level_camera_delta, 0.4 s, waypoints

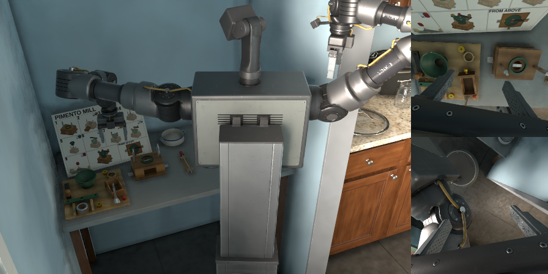R 407 556 1241, 0 100 0, 44 0 90, 110. L -438 992 1514, 0 100 0, 99 0 15, 91. Base. Camera 1201, -2 55 84, 100 3 0

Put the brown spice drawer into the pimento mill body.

R500500500 L497514481500425500489 B500500500
